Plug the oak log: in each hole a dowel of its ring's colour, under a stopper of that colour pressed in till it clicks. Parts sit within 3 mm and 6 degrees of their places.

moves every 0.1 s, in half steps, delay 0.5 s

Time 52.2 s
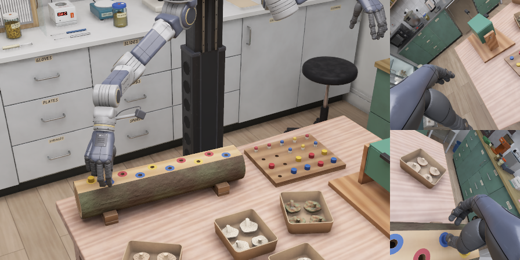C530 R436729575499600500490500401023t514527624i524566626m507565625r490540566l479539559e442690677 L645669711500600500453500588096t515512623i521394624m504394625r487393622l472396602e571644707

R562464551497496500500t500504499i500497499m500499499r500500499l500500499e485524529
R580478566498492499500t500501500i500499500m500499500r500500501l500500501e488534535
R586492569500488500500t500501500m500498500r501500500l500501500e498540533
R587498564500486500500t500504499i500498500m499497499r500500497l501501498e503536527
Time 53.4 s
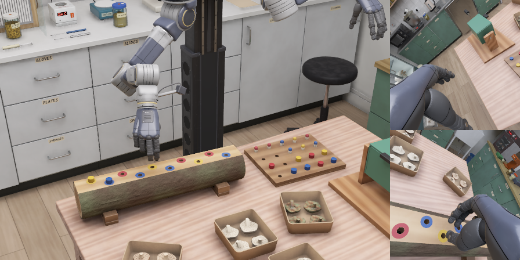C530 R472723601500600500508500400012t515533624i524561625m506561625r490540566l479539559e440706691 L644669710500600500453500588096t515512623i521394624m504394625r487393622l472396602e571644707

R586506563502476501500e520516501
R587506564500478500500e521514500
R587508564501478498500e523514498
R586510563501478498500e526514494
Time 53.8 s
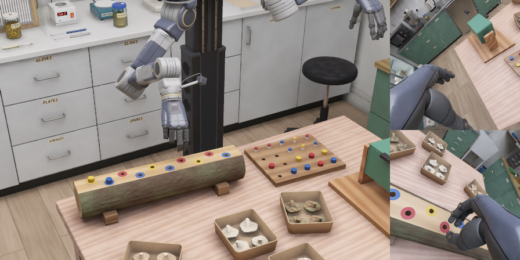C530 R492724615500600499526499403015t515532624i524562625m506562625r490540566l479539559e443711694 L644669710500600500453500588096t515512623i521394624m504394625r488393622l472396602e571644707

R584512564500480500500e528512492
R584514564500482500500e529510491
R584520562500484500500e533512492
R584524562500484500500e536514492
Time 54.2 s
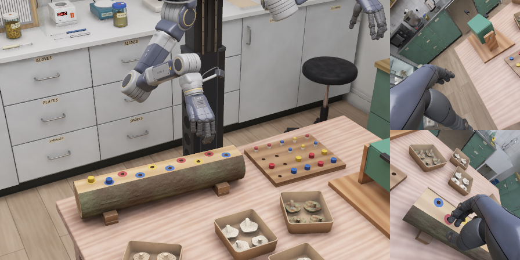C530 R511725629500600500542500409015t515532624i524562625m506562625r490540566l479539559e448714694 L644669710500600500453500588096t515512623i521394624m504394625r487393622l472396602e571644707

R581532562500488500500e539514494
R577538558500490500500e537516500
R565550548e532520512
R548556536501496498500e523522520
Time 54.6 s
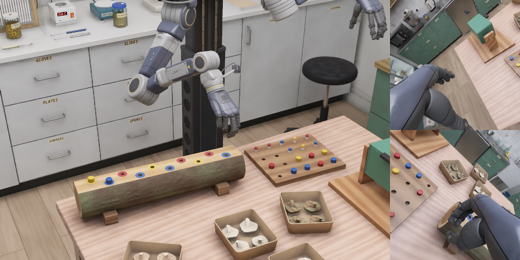C530 R530729642500600500554500416015t515532624i524562625m506562625r490540566l479539559e454717693 L644669710500600500453500588096t515512623i521394624m504394625r487393622l472396602e571644707

R526550522e509518523
R508538509e500512521
R502520504
hold
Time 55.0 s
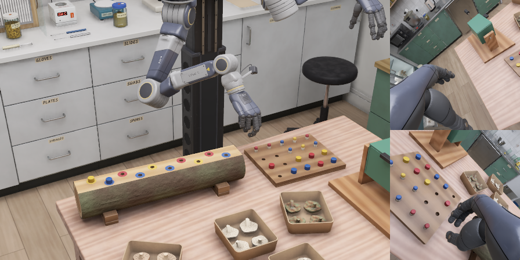C530 R547738654499600500561500421015t515532624i524562625m506562625r490540566l479539559e462721693 L645669710500600500453500588096t515512623i521394624m504394625r487393622l472396602e571644707

hold
hold
hold
R497498500
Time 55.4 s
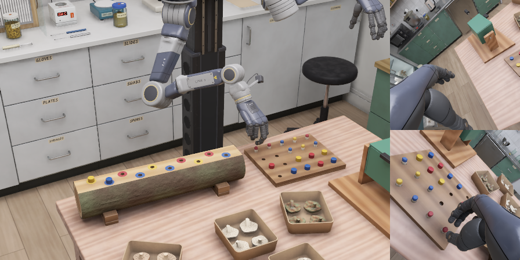C530 R550747657500600500562500421015t515532624i524562625m506562625r490540566l479539559e464724698 L644669710500600500453500588096t515512623i521394624m504394625r487393622l472396602e571644707

R496498499
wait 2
R499500502
hold
R500502503
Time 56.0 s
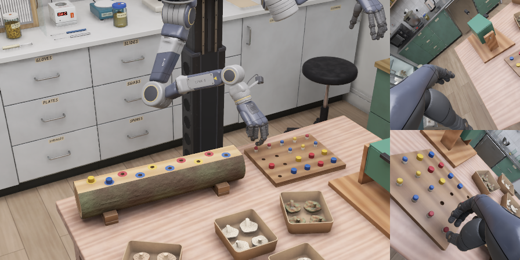C530 R550747657500600501562500421015t515532624i524562625m506562625r490540566l479539559e463724698 L645669710500600500453500588096t515512623i521394624m504394625r487393622l472396602e571644707

R500516503
R502532504t500504500i500496500m500496500
R500534506t500505500m500495500
R499526504t500505500i500495500m500495500
R499514502t500505500i500495500m500495500
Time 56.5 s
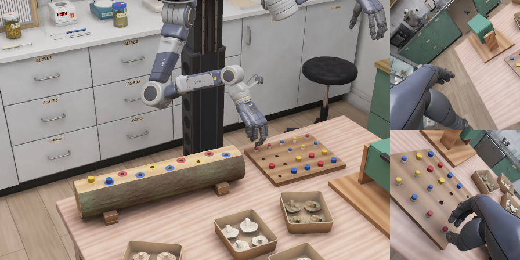C530 R550747657500600500562500421015t515532624i524562625m506562625r490540566l479539559e463724698 L645669710500600500453500588096t515512623i521394624m504394625r488393622l472396602e571644707

Rt499500500i500499500m500497500
Rt500504498i499499499m500499499
Rt501508497i499498498m500498498r500500497l500500498
Rt501507498i499498499l500500497
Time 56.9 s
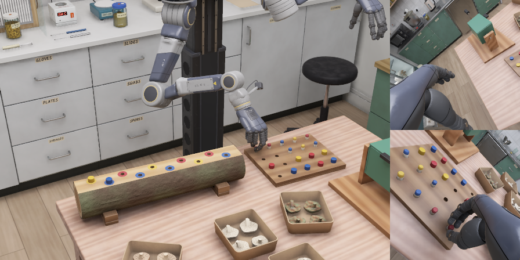C530 R550754657500600501562500421007t515536625i524558625m506558626r490540566l479539559e463726702 L645669710500600500453500588096t515512623i521394624m504394625r487393622l472396602e571644707

R500496503t500504499m500498499r500500497
R500486503r500500497l500500498
R499470502l500501498
R497446500i500497499r500501498e502484464
